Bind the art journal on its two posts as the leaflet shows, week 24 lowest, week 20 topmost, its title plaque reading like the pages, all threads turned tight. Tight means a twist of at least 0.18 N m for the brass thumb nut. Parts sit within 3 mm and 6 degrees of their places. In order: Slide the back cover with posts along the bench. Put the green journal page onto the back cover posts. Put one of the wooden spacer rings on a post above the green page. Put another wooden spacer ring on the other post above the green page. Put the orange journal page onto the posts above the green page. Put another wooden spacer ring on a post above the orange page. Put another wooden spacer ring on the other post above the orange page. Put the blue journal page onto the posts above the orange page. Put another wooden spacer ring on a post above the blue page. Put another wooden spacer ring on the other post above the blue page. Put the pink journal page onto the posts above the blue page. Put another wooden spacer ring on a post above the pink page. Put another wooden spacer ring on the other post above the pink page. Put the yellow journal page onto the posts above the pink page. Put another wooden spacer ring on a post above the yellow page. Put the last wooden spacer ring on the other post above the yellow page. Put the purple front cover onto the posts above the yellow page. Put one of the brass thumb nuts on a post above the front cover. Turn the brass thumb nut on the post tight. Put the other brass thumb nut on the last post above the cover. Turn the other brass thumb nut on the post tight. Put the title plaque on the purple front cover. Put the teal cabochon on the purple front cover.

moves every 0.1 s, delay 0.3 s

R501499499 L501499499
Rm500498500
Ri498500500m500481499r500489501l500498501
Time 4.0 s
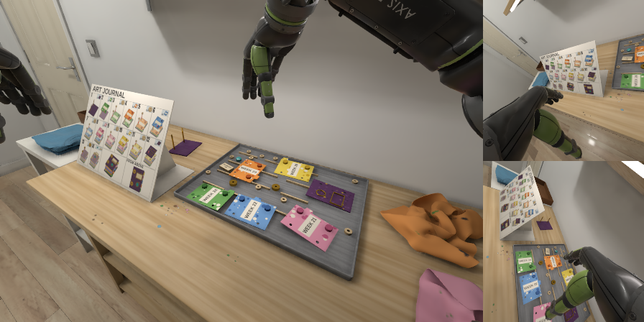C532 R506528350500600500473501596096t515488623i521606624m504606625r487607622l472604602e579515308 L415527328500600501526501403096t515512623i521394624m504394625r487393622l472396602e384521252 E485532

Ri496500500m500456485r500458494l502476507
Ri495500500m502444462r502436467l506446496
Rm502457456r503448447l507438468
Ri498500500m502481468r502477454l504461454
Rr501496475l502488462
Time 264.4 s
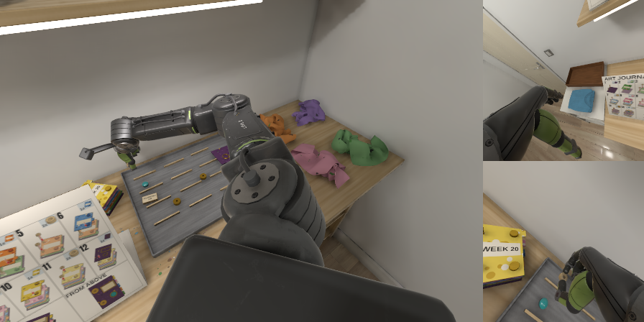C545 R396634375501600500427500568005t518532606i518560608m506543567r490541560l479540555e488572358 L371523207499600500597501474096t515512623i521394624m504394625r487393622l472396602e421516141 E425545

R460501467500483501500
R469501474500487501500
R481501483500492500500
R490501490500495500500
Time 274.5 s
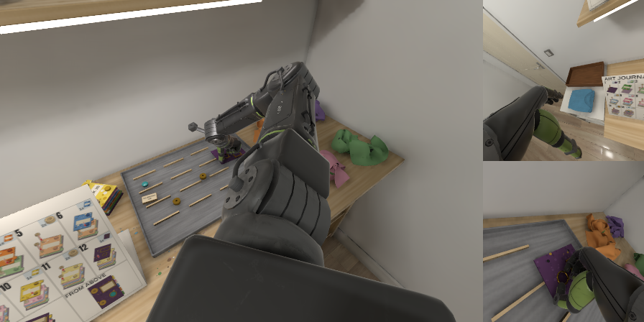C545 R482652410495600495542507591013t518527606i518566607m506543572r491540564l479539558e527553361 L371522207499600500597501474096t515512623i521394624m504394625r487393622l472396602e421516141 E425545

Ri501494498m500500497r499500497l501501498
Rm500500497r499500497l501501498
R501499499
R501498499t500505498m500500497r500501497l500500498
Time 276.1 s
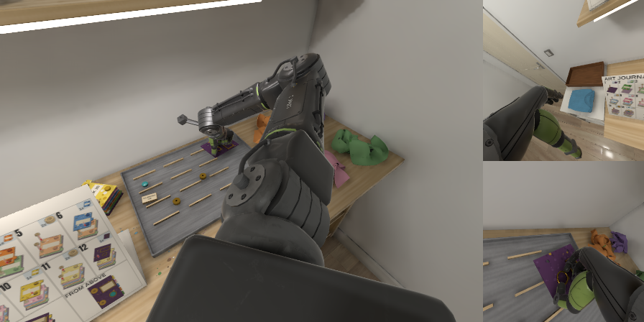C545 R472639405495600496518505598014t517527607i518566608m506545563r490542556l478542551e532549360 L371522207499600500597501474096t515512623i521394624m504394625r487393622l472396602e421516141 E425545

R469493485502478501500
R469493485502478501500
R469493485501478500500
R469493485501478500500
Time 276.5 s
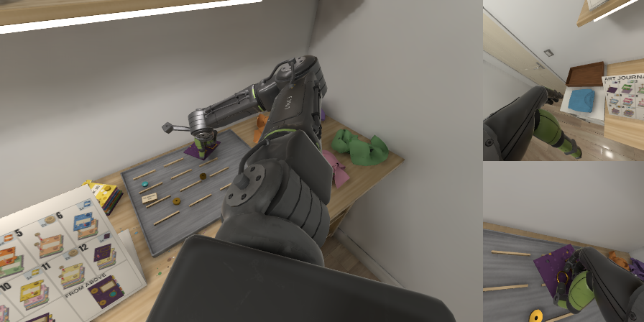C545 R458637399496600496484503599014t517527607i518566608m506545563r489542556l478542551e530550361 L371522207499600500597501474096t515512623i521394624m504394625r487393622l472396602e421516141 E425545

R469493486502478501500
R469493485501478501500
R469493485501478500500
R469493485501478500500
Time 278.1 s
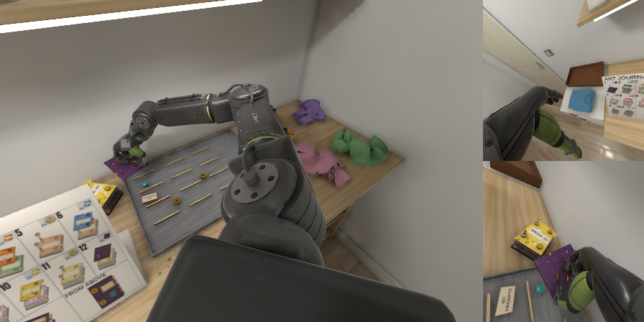C545 R403630375499600498400499507014t517527607i518566608m506545563r489542556l478542551e499568362 L371522207499600500597501474096t515512623i521394624m504394625r487393622l472396602e421516141 E425545

R474501488501481500500
R478503489501484500500
R485503492501489500500
R491502495501493500500
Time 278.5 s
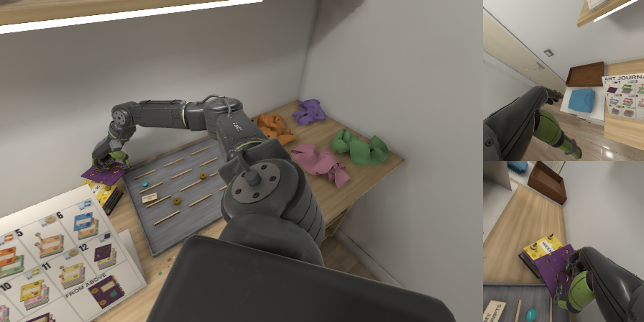C545 R390631370500600499403500476014t517527607i518566608m506545563r489542556l478542551e483573356 L371522207499600500597501474096t515512623i521394624m504394625r487393622l472396602e422516141 E425545

R496500497
R500499498500499500500
hold
hold
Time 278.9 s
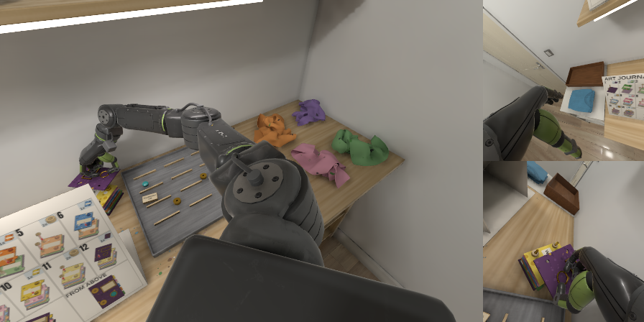C545 R384633367500600500408500462014t517527607i518566608m506545563r489542556l478542551e475574353 L372522207499600500597501474096t515512623i521394624m504394625r487393622l472396602e422516141 E425545

hold
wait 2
R500499495501500501500
R500500491
R500502488501501501500
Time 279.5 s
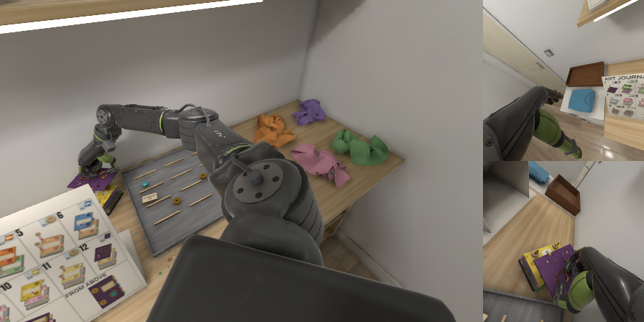C545 R384633367500600500408500461014t517527607i518566608m506545563r489542556l478542551e475574353 L371522207499600500597501474096t515512623i521394624m504394625r487393622l472396602e422516141 E425545

R499502486
R500502485t501505498r500501500
R500501486500500501500
R500501490
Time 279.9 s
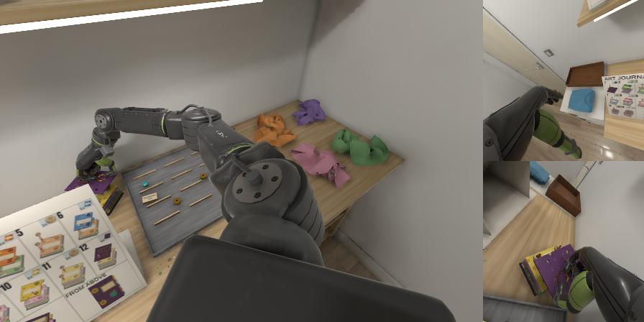C545 R384634362499600501407500462014t517527607i518566608m506545563r489542556l478542551e477575353 L371522207499600500597501474096t515512623i521394624m504394625r487393622l472396602e422516141 E425545

R500500494
R500499496
hold
hold
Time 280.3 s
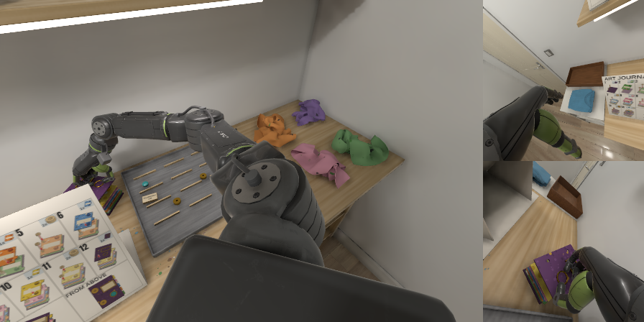C545 R383635358498600501407499462014t518527607i518566608m506545563r490543556l478542551e478576354 L371522207499600500597501474096t515512623i521394624m504394625r487393622l472396602e422516141 E425545

R501499499
hold
hold
R501498499
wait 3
R501499500500499500500
R501500500501498500500
R501501499501498501500
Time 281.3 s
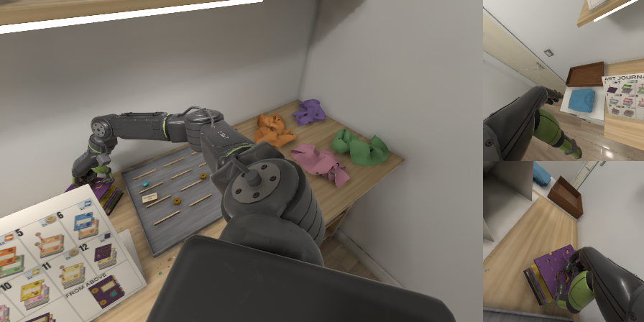C545 R383635358498600501407499462014t518527607i518566608m506545563r490543556l478542551e478576354 L371522207499600500597501474096t515512623i521394624m504394625r487393622l472396602e422516141 E425545

R501501499
R501501500500500500500
R501501499
R501502499
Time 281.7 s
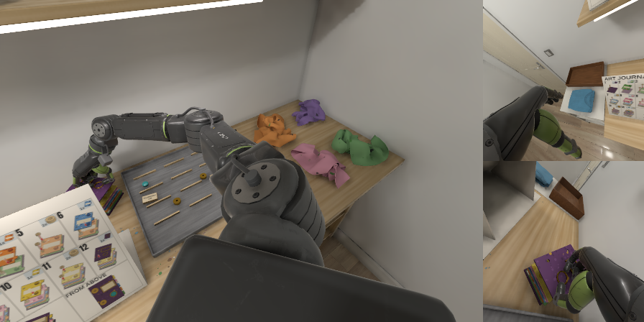C545 R383636358497600502408498460014t518527607i518566608m506545563r490543556l478542551e478576353 L371522207499600500597501474096t515512623i521394624m504394625r487393622l472396602e422516141 E425545

R501502499
hold
hold
hold
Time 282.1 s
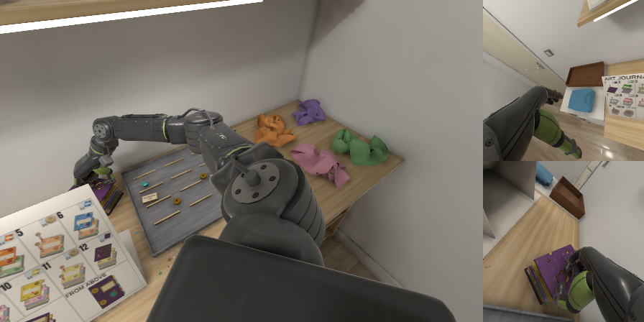C545 R383637358498600502408499460014t518527607i518566608m506545563r490543556l478542551e478577353 L371522207499600500597501474096t515512623i521394624m504394625r487393622l472396602e422516141 E425545

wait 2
R501501499
R501503499
R501504499
R501503499t500504498i500495498
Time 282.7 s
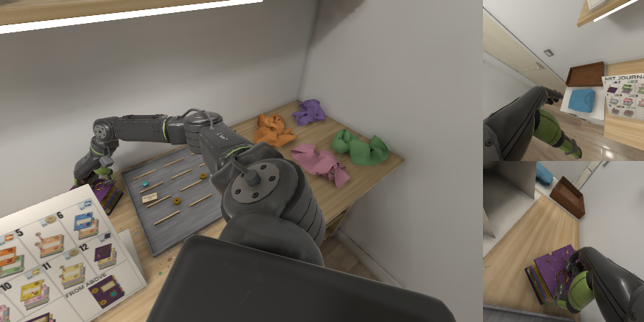C545 R383638358498600502408499460014t518527607i518566608m506545563r490543556l478542551e478577353 L371522207499600500597501474096t515512623i521394624m504394625r487393622l472396602e422516141 E425545

Rt500501500i500498500
Rt500499500i500501500
Rt500496501i500503500
R501499500i500504500
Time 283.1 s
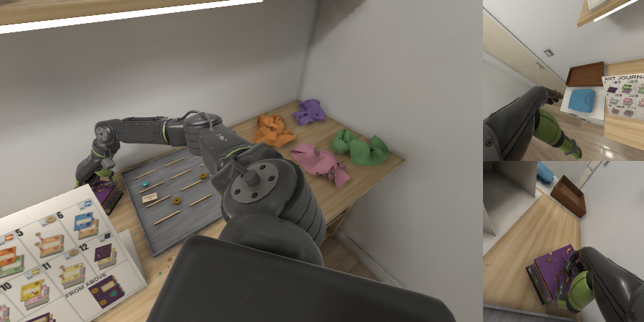C545 R383640358498600502408499460014t518527607i517566608m506545563r490543556l478542551e478578353 L371522207499600500597501474096t515512623i521394624m504394625r487393622l472396602e422516141 E425545

Rt500498500m500499504r500499502l500499501
Rt499500499m500498507r500498506l501498505
Rm500498508r500499504l500498504
Ri499500500m500500506r500497504l501498504
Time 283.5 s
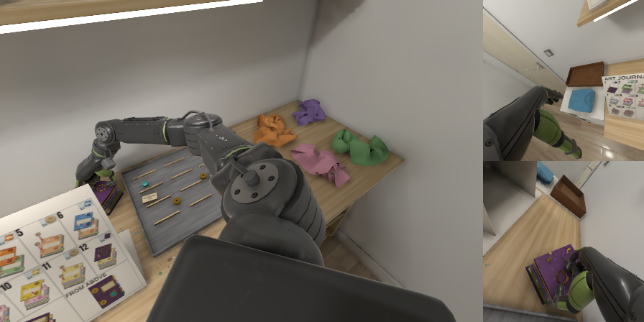C545 R383640359498600502408499460019t518523608i517569608m506545564r490543556l478542551e478578352 L371522207499600500597501474096t515512623i521394624m504394625r487393622l472396602e422516141 E425545

Rm500500504r500498504l501499504
Rm500500503
Rm500500502l500501503
Rr500500502l500500502
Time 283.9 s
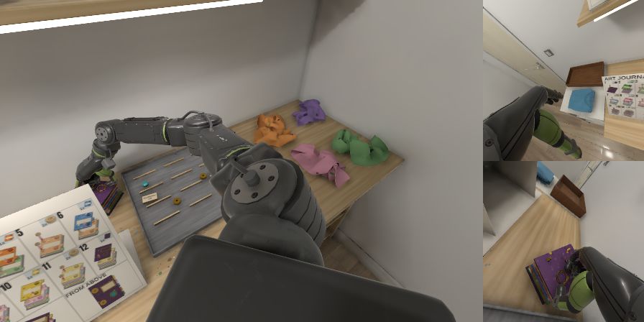C545 R383640359498600502408499460018t517524607i517570608m506544572r490540562l478539556e478578352 L371522207499600500597501474096t515512623i521394624m504394625r487393622l472396602e422516141 E425545

R501496499
R502486499500501500500r500501501
R505475500500503500500t500502500i500499500r500501501
R513469502500509500500t500503499i500497499m500500499r500501500l500500499e521482513
R524470503499516500500t500503500i500497500m499500500l501500500e534479517
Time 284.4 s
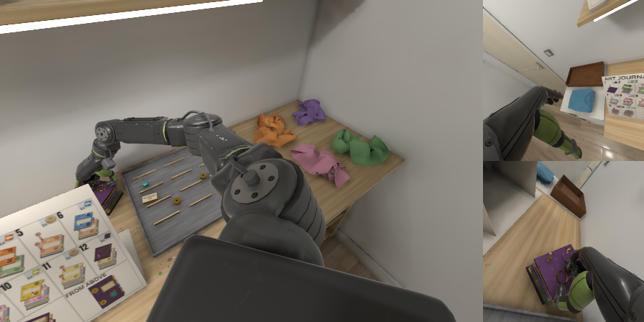C545 R383639358498600502408499460018t517524607i517570608m506544574r490539565l478539560e478577353 L371522207500600500597501474096t515512623i521394624m504394625r487393622l472396602e422516141 E425545

R535473505499524500500t500502499i500498499m500500499
R543478505499531500500t500499500i500500501m500500501
R547480506498534501500t500501499i500498499m501500500
R548480506498535501500t500499500i500500501m500500501
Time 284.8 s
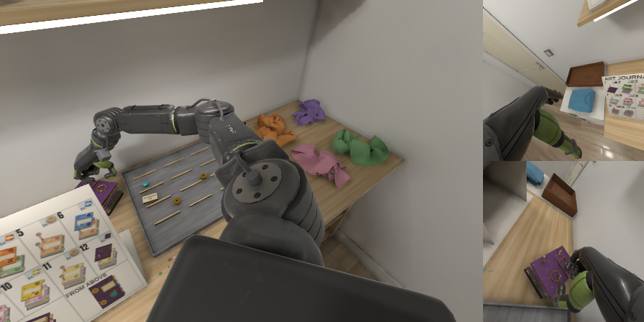C545 R391627360498600502403499477014t517527606i517567608m506543574r490540566l479539559e492569360 L372522207500600500597500474096t515512623i521394624m504394625r487393622l472396602e422516141 E425545

R548480506498535500500t500500501i500500499
R547480506498535500500t500500501i500501500
R547481507499535499500
R547481507499535499500
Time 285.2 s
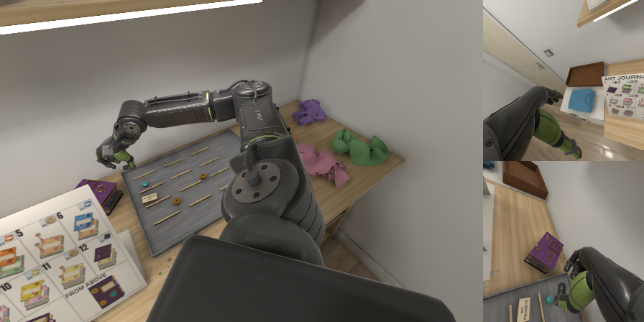C545 R410619363498600502404498526013t517527606i517567608m506543574r490540566l479539560e513560363 L371522207499600500597501474096t515512623i521394624m504394625r487393622l472396602e421516141 E425545

R547482507499535499500
R545484507499534499500
R540488506499529499500
R533492505499524499500
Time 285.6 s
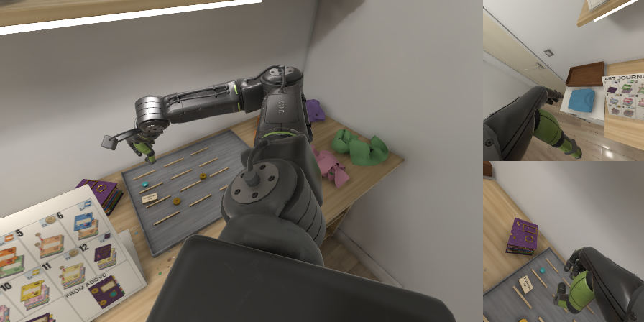C545 R430611367498600501429498571013t517527606i517567607m506543574r490540566l479539560e526552362 L371522207500600500597500474096t515512623i521394624m504394625r487393622l472396602e421516141 E425545

R523496503499517499500
R514498501499511499500
R507499500
hold
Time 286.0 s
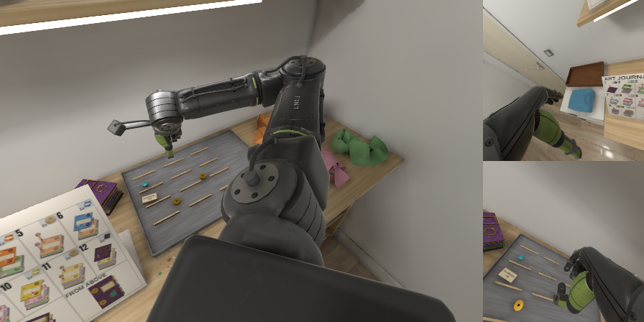C545 R446607370499600501462499593013t517527606i517567607m506543574r490540566l479539560e532549360 L371522207499600500597501474096t515512623i521394624m504394625r487393622l472396602e421516142 E425545

R501499499
hold
B501500501
B505504511
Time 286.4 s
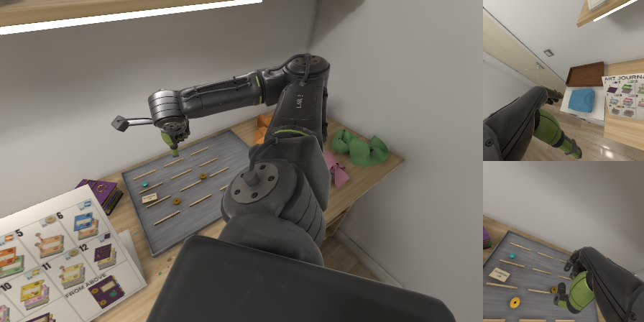C545 R448607371500600500469500595013t517527606i517567607m506543574r490540566l479539560e533548360 L371522207500600500597500474096t515512623i521394624m504394625r487393622l472396602e421516141 E425545

B512511528
B518517545
B522520552
B521519549
B516514536
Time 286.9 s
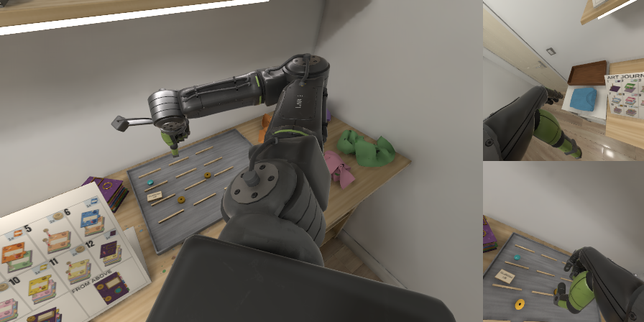C545 R448607370499600500468500595013t517527606i517567607m506543574r490540566l479539560e526548359 L371522207499600500597501474096t515512623i521394624m504394625r487393622l472396602e420516137 E425545

B508506518
R509499503500501501500
hold
hold
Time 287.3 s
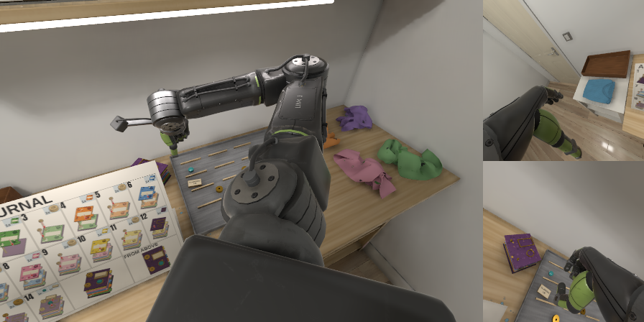C544 R449607371501600500468500595013t517527606i517567607m506543574r490540566l479539560e535548361 L371524207500600501597500475096t515512623i521394624m504394625r487393622l472396602e424516142 E425545

hold
hold
hold
hold
